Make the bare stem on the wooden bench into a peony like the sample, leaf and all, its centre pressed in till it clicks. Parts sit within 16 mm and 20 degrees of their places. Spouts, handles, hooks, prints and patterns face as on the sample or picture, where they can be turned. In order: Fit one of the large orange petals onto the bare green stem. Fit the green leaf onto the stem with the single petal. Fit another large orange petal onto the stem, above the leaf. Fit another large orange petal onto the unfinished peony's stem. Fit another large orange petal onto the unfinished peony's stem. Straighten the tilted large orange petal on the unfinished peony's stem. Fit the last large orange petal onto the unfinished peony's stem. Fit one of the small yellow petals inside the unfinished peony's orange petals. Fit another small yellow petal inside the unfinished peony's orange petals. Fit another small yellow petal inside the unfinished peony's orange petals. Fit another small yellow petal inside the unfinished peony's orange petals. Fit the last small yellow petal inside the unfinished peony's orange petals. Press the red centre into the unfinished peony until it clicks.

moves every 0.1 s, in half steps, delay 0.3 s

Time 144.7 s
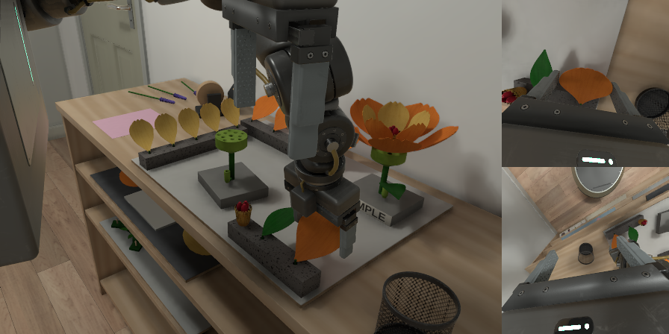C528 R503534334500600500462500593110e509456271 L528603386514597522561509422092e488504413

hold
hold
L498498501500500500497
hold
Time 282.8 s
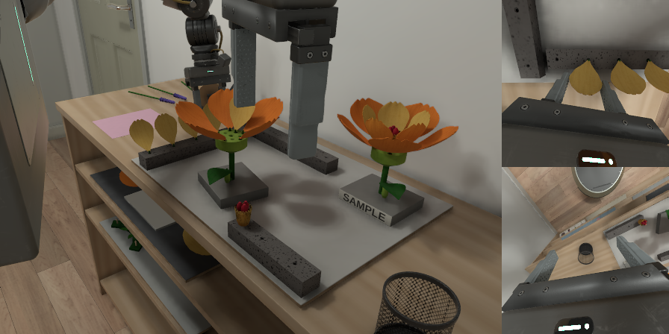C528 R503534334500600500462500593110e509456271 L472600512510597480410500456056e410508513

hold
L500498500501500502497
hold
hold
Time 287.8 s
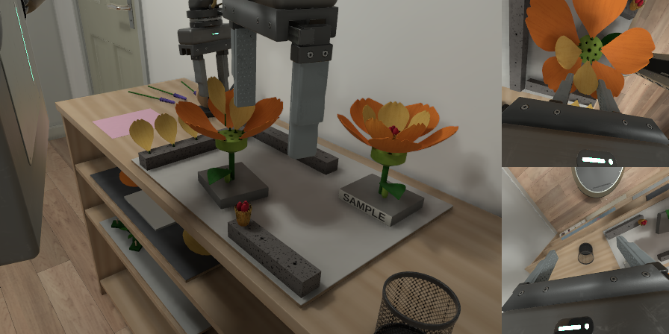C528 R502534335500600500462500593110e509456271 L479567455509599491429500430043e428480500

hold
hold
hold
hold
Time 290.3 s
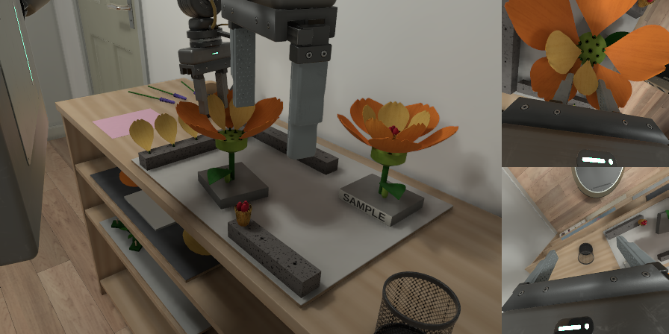C528 R502534334500600500462500593110e509456271 L479575455509599491431500427043e431486501

L500498500
L498490501
L495476504
L489450510
L484432516
L481438525
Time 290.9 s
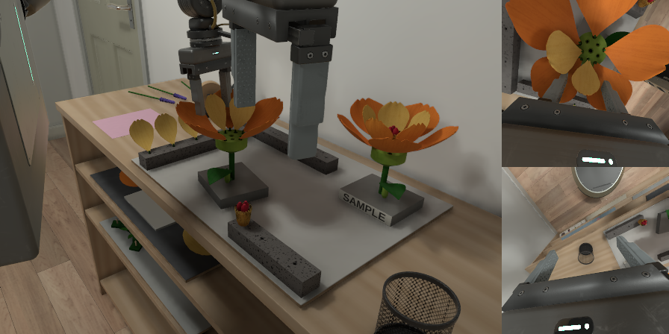C528 R503534334500600500462500593110e509456271 L479574455509599491431500427065e430485501

L479462537500502500500
L472498562498512501500
L465530585496522501500
L459554604495532497500e420558537
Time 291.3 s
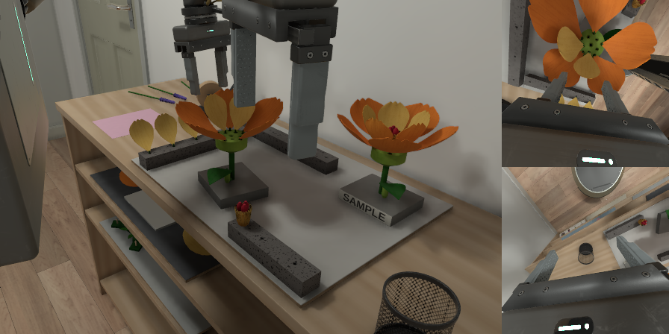C528 R502534334500600500462500593110e509456271 L476563459510599491431500427065e421480502

L457564610494536496500e418560534
L453568611494540496500
L454568608494540496500
L461566597496536495500
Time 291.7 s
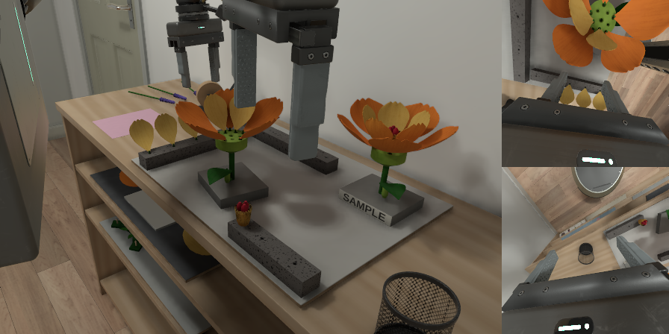C528 R503534334500600500462500593110e509456271 L469569476509599487420499440065e406491510

L469562578496526495500
L480552549499516496500
L491540522
L499520503
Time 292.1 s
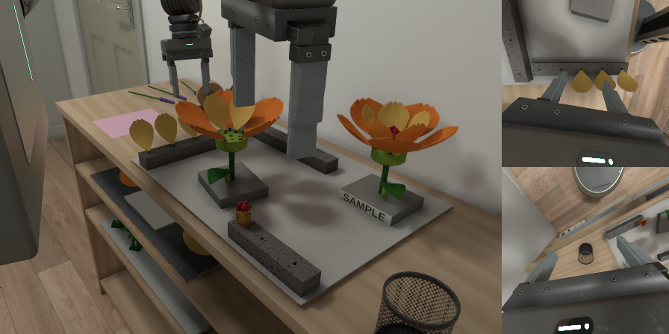C528 R502534334500600500462500593110e509455271 L462581495508598481409499459065e397499512

L501506497
hold
hold
hold
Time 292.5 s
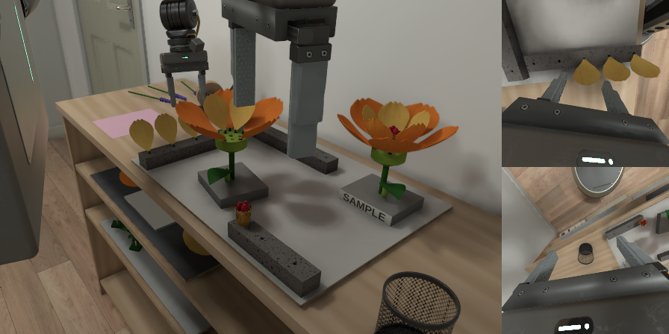C528 R502534334500600500462500593110e509455271 L459589501508597479406500466065e395504513

L500506500
L501512497
L503520495
L505524496500502500500
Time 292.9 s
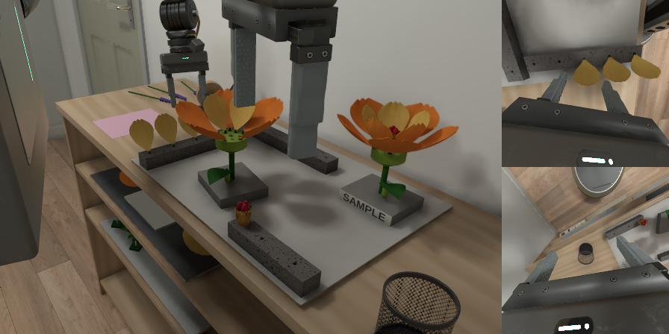C528 R502534334500600500462500593110e509455271 L459589501508598479406501466065e395504513

L511518507e515516501
L515508518e517514501
L513502521
L510500516
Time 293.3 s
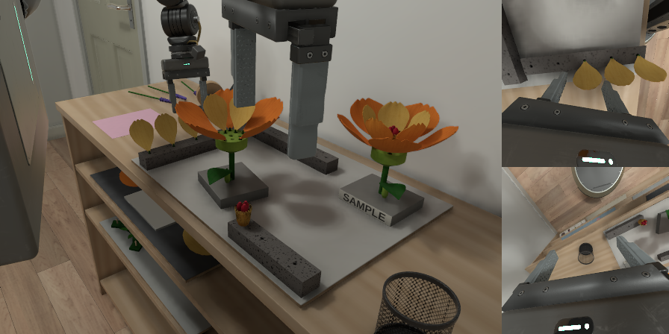C528 R502534334500600500462500593110e509455271 L460593500508598479406500466065e396505513

L502496506500500500500
L494494500
L488494496
L488496496
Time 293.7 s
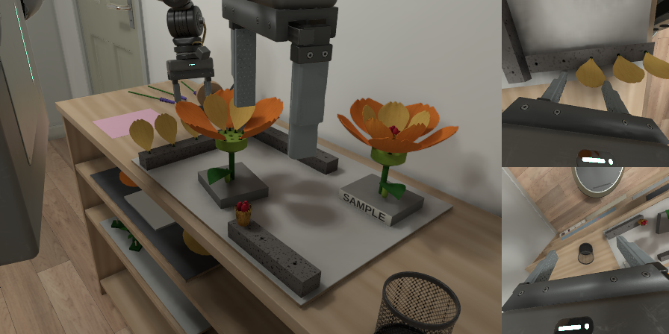C528 R503534334500600500462500593110e509455271 L462594504508598479406500466065e398506513

L491498497
hold
hold
hold
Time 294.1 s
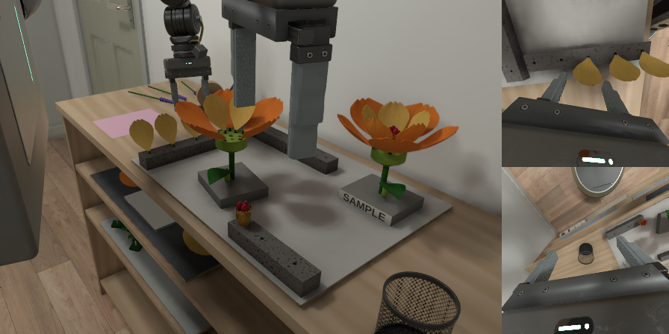C528 R502534334500600500462500593110e509455271 L460593503508598479406500467065e396507514

L499506498500498500500
L497512497500494500500
L498524494500494500500
L502532493500496500500
L503530495
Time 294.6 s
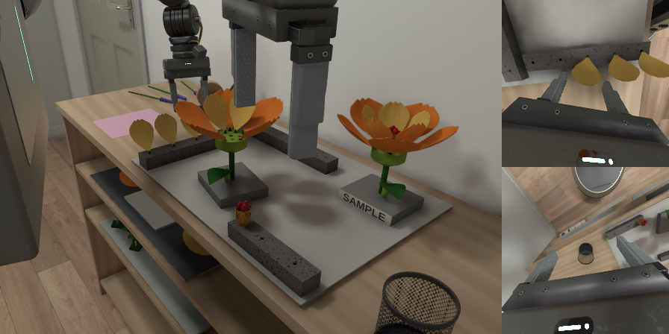C528 R503534334500600500462500593110e509455271 L460594503508598479406500465065e396507514

L503520495500498500500
L501510497
hold
hold
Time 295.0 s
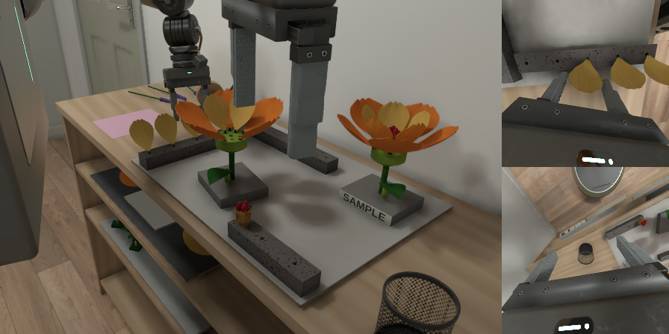C528 R503534334500600500462500593110e509455271 L460599502508598479407500463065e397509514

hold
L500500500
L500500500500500500497
hold
L500500500500500500496
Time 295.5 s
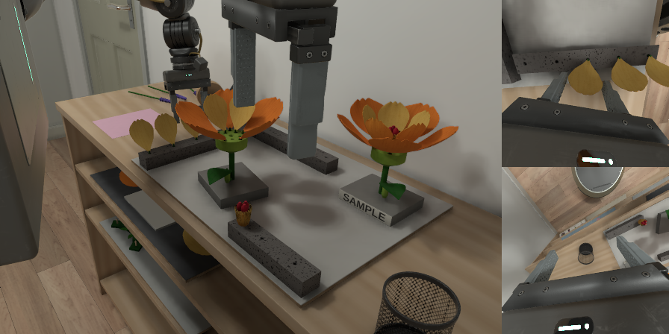C528 R502534334500600500462500593110e509455271 L460600502508598480407500463065e397509514

hold
L500500500500500500497
hold
hold
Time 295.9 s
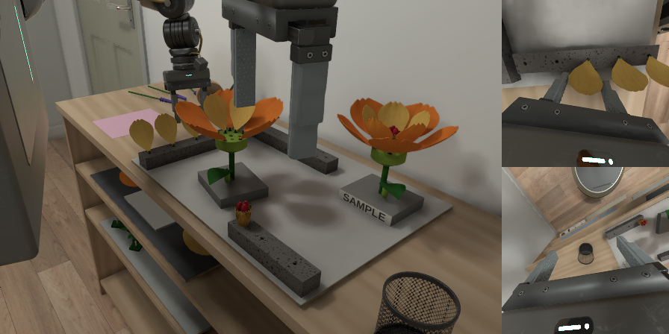C528 R502534334500600500462500593110e509455271 L460600502508598480407500463061e397509514

L499500498500500500497
hold
hold
L500498500500500500497
hold
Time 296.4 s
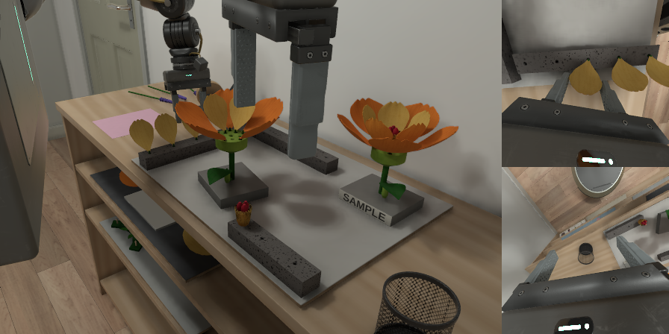C528 R502534334500600500462500593110e509455271 L460600502508598480407500463056e397510514

L500496500
L500496500500500500497
L500496500
hold
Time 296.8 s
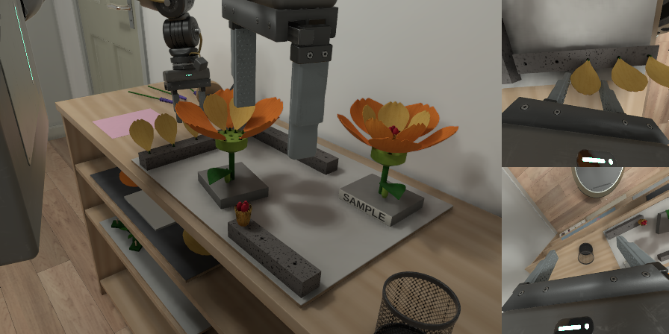C528 R503534334500600500462500593110e509455271 L460600502508598480407500463053e397509514

L500500500500500500497
L500500500
hold
L500500500500500500497
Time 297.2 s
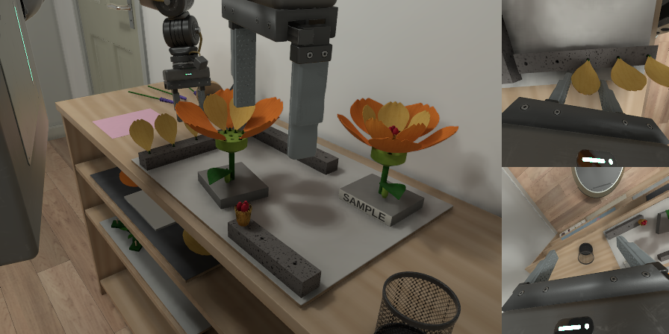C528 R502534334500600500462500593110e509455271 L460599502509598479407500463050e397509514

hold
hold
hold
L500498500501500502497
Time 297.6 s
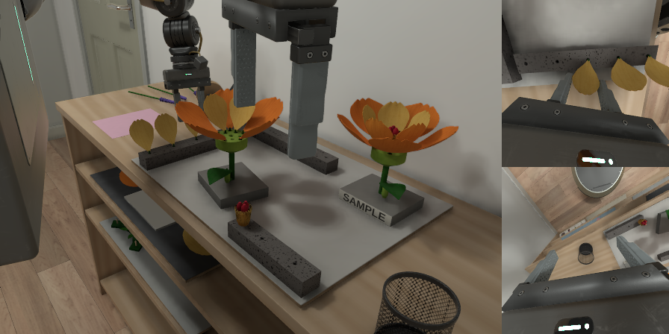C528 R502534334500600500462500593110e509455271 L460599502509597479407500462046e397509514

L499498498501500502509
L499498498500500500497
hold
hold
hold
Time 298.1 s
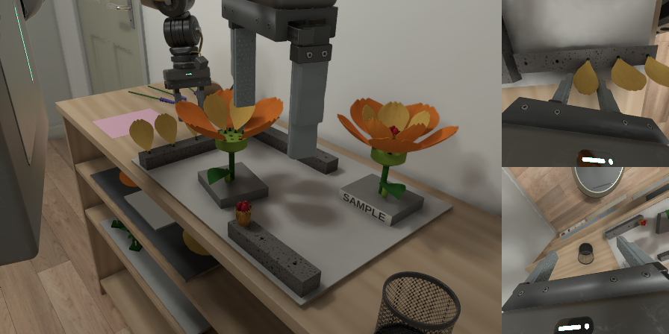C528 R502534334500600500462500593110e509455271 L460599502508598480407500463044e397509514

hold
hold
hold
hold
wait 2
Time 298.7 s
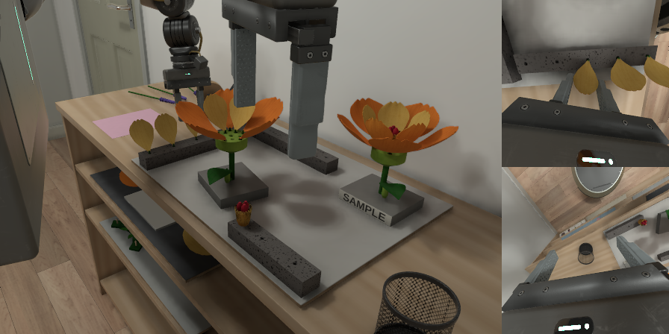C528 R502534334500600500462500593110e509455271 L460599501508598479407500462043e397509514

hold
L500488500
L500474500
L500458500
L497444499
L501416496501492502500
L503392491501480504500
L509374476503458508500e499440490
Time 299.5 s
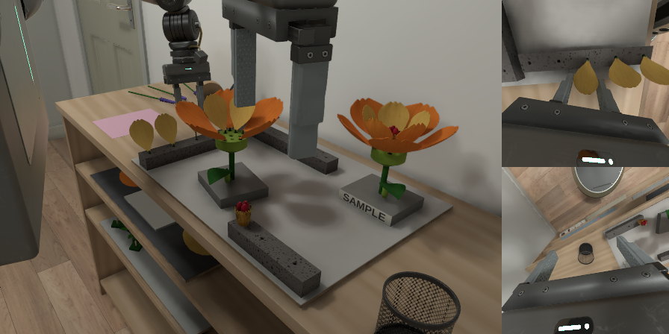C528 R503534334500600500462500593110e509455271 L460595502508598480407500462043e396508514

L513370458504438511500e509414482
L520378434506422511500e518396473
L525398411506416511500e530402469
L531422391505414509500
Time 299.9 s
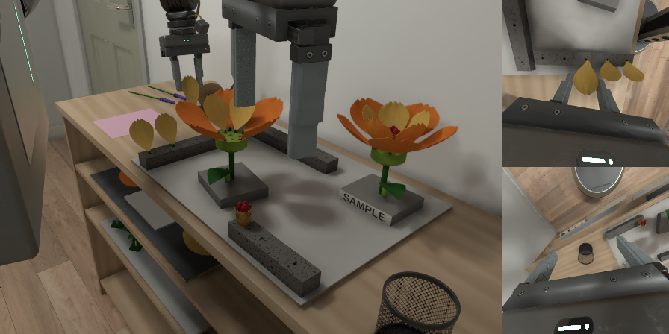C528 R502534335500600500462500593110e509455271 L461572499509598482416498445043e394496512

L535442377504412507500
L538462369503414503500
L540476366503414501500e597428444
L539492365502414499500e610430431
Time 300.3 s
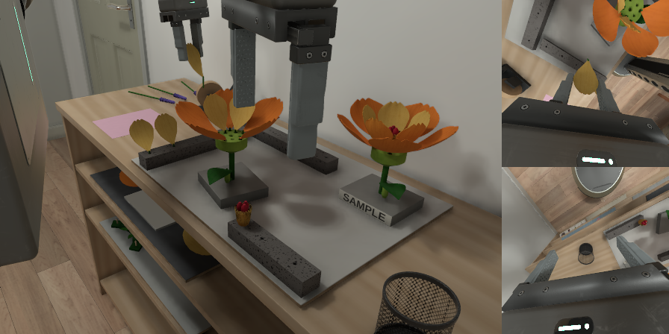C528 R502534334500600500462500593110e509456271 L465554484510599491453497412043e400482507

L539506365501416497500e621440421
L532538388501434497500e620474430
L524570416499452498500e611506446
L513584456497474499500
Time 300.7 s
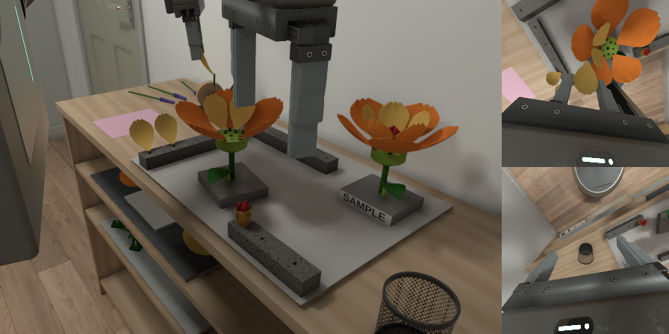C528 R502534335500600500462500593110e509455271 L473549455511599502517500401043e424465492

L505578484
L499558498
L497538499
L499520496
